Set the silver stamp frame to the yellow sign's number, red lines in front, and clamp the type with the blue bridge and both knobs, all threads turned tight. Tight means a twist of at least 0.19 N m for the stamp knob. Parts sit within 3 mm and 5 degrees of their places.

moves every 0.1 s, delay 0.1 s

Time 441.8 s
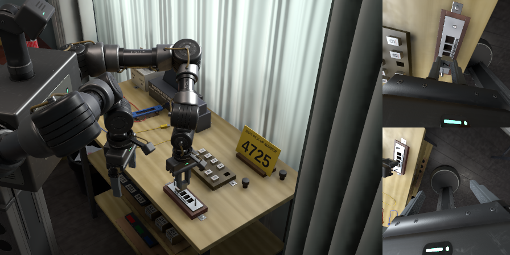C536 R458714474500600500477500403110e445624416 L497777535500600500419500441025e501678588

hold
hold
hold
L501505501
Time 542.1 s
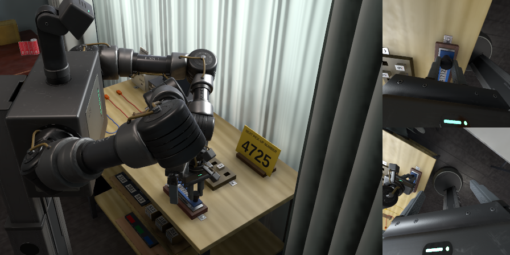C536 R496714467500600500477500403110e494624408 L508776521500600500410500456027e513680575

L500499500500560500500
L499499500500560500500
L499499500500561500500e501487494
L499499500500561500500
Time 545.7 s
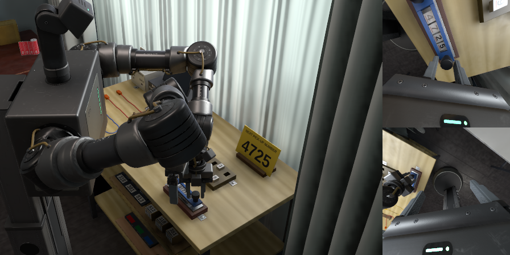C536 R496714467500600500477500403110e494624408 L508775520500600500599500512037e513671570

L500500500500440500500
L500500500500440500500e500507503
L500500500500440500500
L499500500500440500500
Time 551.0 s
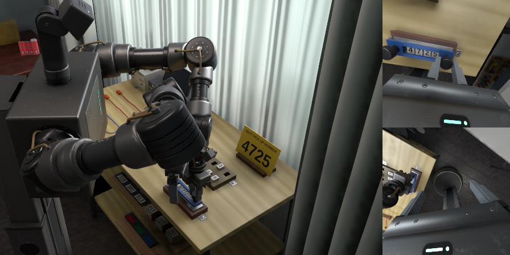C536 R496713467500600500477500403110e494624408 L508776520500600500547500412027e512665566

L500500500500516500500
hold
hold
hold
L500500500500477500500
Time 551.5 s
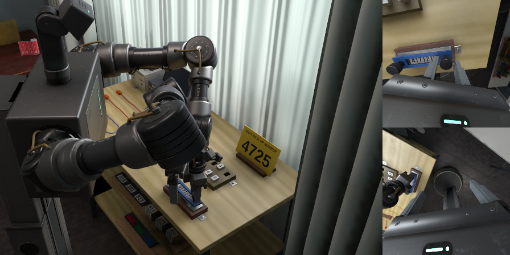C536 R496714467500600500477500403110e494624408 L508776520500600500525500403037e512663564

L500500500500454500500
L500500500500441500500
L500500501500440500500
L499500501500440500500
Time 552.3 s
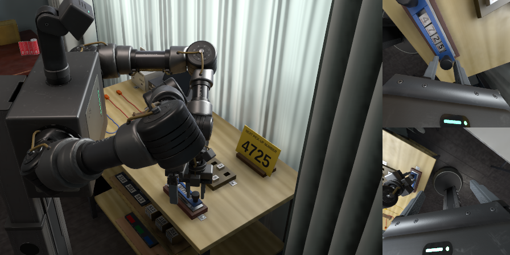C536 R496714467500600500477500403110e494624408 L508776520500600500600500502037e513671570

L500500500500440500500
L500500500501439500500e500511503
L499500500501439500500
L499500500500440500500
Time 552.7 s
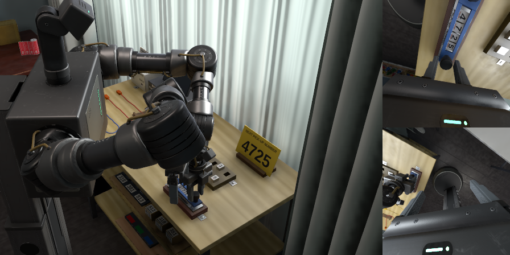C536 R496714467500600500477500403110e494624408 L508776521500600500566500575037e513676573

L499500500500440500500
L500500501500440500500e499510504
L500500500501441500500e500500499
L500500500500440500500e500497499
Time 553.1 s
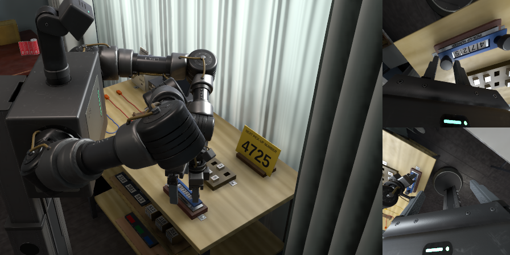C536 R496714467500600500477500403110e494624408 L508776521500600500488500599037e513681575

L500500499500440500500
L500499500500440500500e500499500
L500501500500440500500e501497497
L500500501500440500500
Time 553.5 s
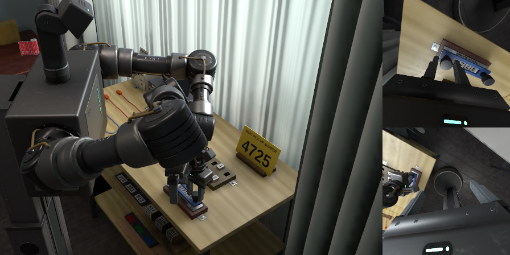C536 R496714467500600500477500403110e494624408 L508776520500600500419500558037e513681575

L500499500500440500500e500500499
L500499500500440500500e500497499
L500500500500440500500
L499501501500440501500e499508503
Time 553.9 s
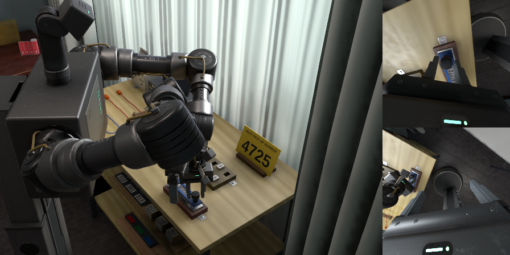C536 R496713467500600500477500403110e494624408 L508775520501600500402501480037e513680575

L500500500500444501500e500499500
L500500500500463500500
L499500500500484500500
hold
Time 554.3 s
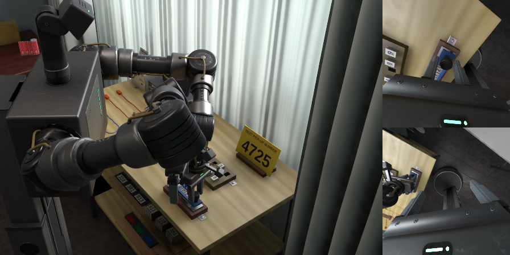C536 R496714467500600500477500403110e494624408 L508776521500600500440500420037e513681575

L500500500500500500487
hold
hold
hold
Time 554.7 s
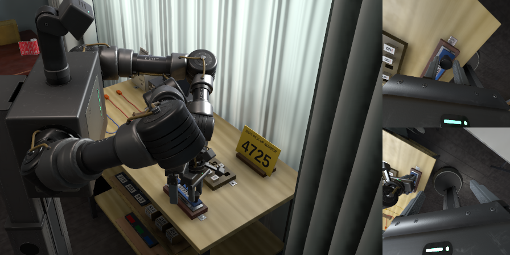C536 R496714467500600500477500403110e494624408 L508776520500600500442500418028e513681575

hold
L500500500500500500496
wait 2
L500500500500523500500
L500500500500546500500e501489494
L500500500500559500500
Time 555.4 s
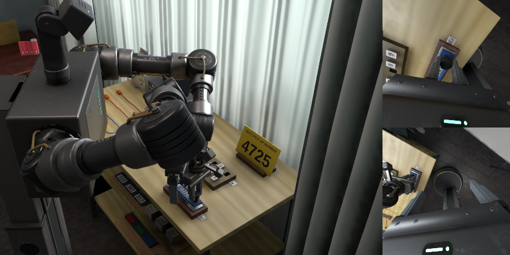C536 R496714467500600500477500403110e494624408 L508776520500600500427500431027e513681575

L500500500500560500500
L500500500500560500500e501488494
L500500500500560500500
L500500500500560500500
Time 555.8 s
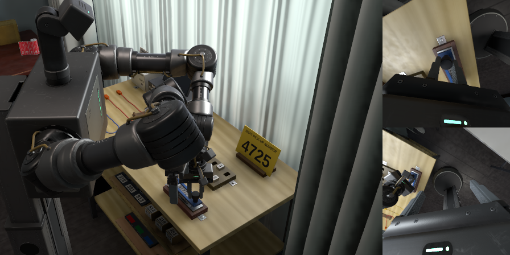C536 R496713467500600500477500403110e494624408 L508776520500600500400500507027e513676573

L499500500500560500500e500488494
L499500500500560500500
L499500500500560500500
L499500500500560500500e499487491
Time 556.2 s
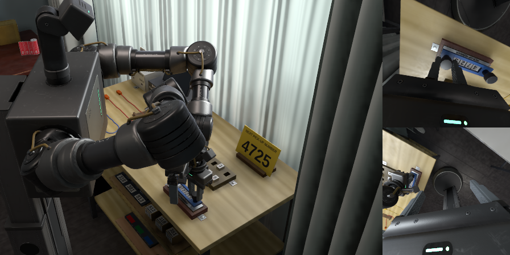C536 R496714467500600500477500403110e494624408 L508776520500600500438500578027e513671570

L499500500500560500500
L499500500500561500500
L499500500500560500500e500498499
L499500500500560500500
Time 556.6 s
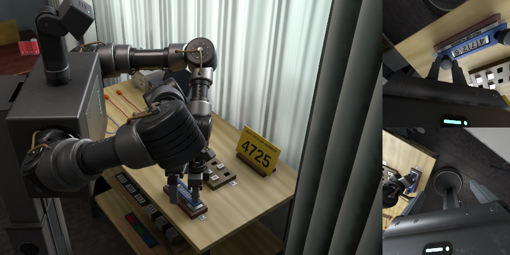C536 R496714467500600500477500403110e494624408 L508776520500600500516500599027e513666566

L499500500500560500500e500503501
L499500500500561501500
L499500500500560500500e500502501
L499500500500560500500e501501503
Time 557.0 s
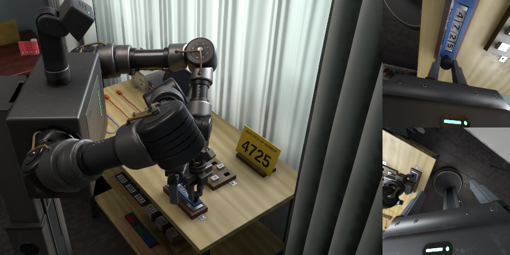C536 R496714467500600500477500403110e494625408 L508776520500600500584500555027e513666566

L500500500500560500500
L500500501500561501500e500501501
L500500501500561500500
L500500500500560500500e500502501
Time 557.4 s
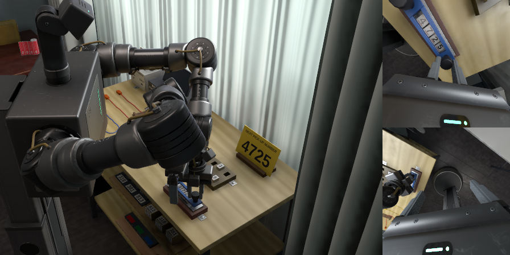C536 R496714467500600500477500403110e494624408 L508776520500600500597500475027e513666566

L500500500500560500500e500501500
L500500500500560500500
L500500500500557500510
L500500500500537500500
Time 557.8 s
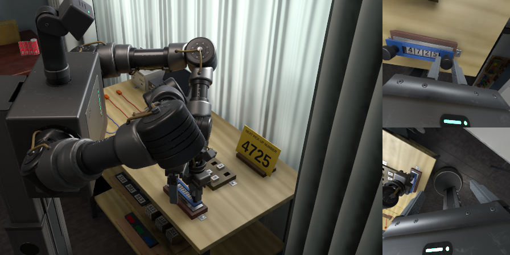C536 R496714467500600500477500403110e494624408 L508776520500600500547500412027e513666566

L500500500500516500500
hold
hold
hold
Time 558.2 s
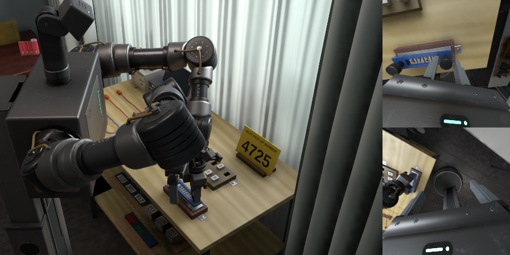C536 R496714467500600500477500403110e494624408 L508776520500600500525500403037e512664565

hold
L500500500500477500500
L500500500500455500500
L500500500500443500500
L500500500500442500500
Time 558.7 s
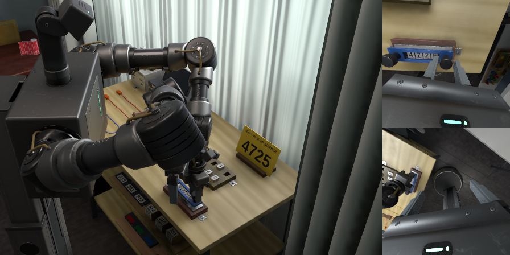C536 R496714467500600500477500403110e494624408 L508776520500600500552500414037e513666566

L500500500500442500500
L500500500500441500500e501509507
L500500500500441500500
L500500500500442500500
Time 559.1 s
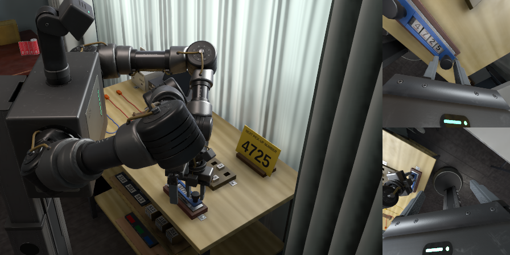C536 R496714467500600500477500403110e494624408 L508776520500600500598500478037e513671570

L499500500500442500500
L500499500500442500500
L500500500500441500500
L500500501501441500500e500510503
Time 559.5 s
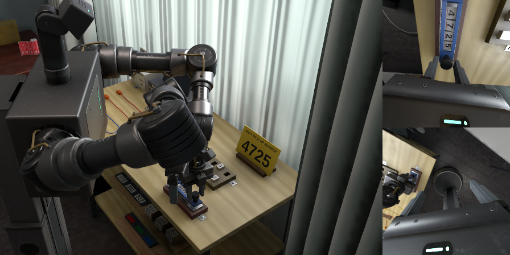C536 R496714467500600500477500403110e494624408 L508776520500600500583500555037e513675573

L499500500501442500500
L500500499500441500500
L500500500500441500500
L500500501500441500500e500502500
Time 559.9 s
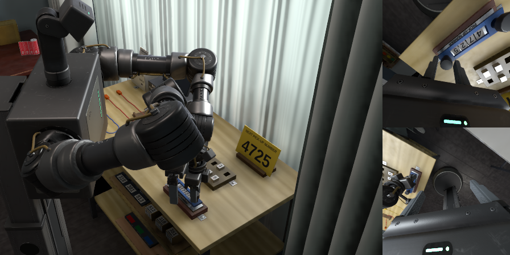C536 R496714467500600500477500403110e493625408 L508776520500600500517500599037e513680574

L500500500500442500500e500497498
L500499500500442500500
L499500500500441500500e500500499
L500501500500445500500e500498498
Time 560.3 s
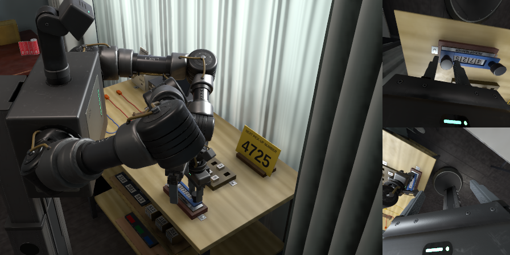C536 R496713467500600500477500403110e494624408 L508776520500600500440500580037e513681575

L500500500500464500500
L500500500500485500500
hold
L500499500500500500488
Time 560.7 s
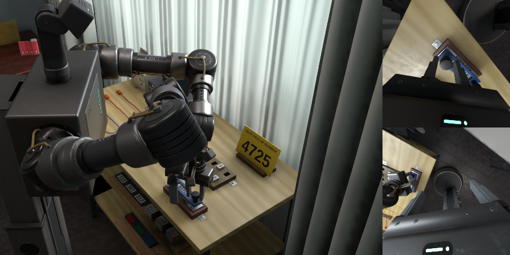C536 R496714467500600500477500403110e494624408 L508776520500600500408500540037e513681575

hold
hold
hold
hold
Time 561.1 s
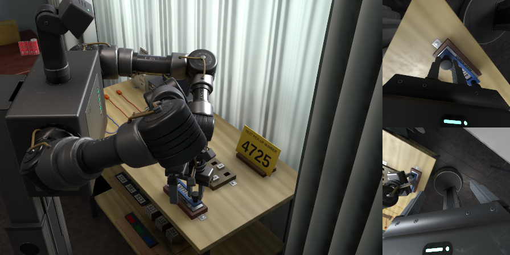C536 R496714467500600500477500403110e494624408 L508776520500600500408500539027e513681575

L500500500500500500497
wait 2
L500500500500522500500
L500500500500543500500e501490495
L500500500500555500500
L500500500500557500500
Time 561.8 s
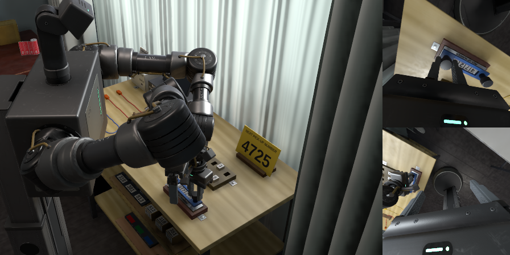C536 R496714467500600500477500403110e494624408 L508776520500600500429500570027e513679574

L500500500500557500500
L500500500500556500500e500487492
L500500500500557500500
L500500500500557500500
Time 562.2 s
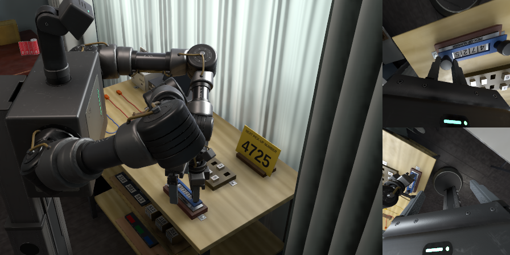C536 R496713467500600500477500403110e494624408 L508776520500600500499500600027e513675572

L500500500500557500500
L500500500500557500500
L500500500500556500500e499486491
L500500500500557500500
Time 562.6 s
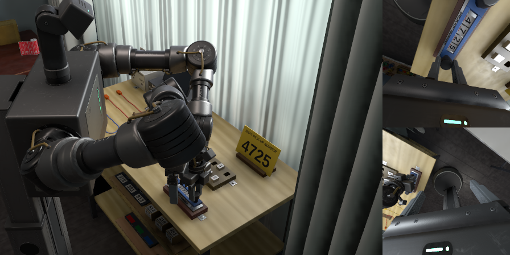C536 R496714467500600500477500403110e494624408 L508776521500600500570500571027e513670569

L500500500500557500500
L500500500500552500500e500499500
L500500500500535500500
hold
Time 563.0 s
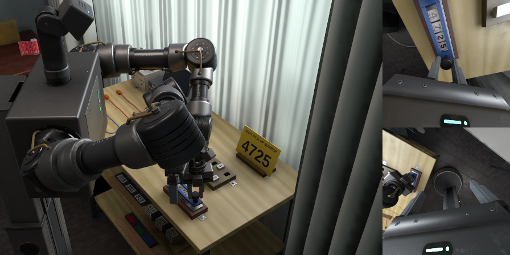C536 R496714467500600500477500403110e494624408 L508776521500600500600500505027e513666567

hold
L500500500500500500500
hold
hold
L500500500500518500500
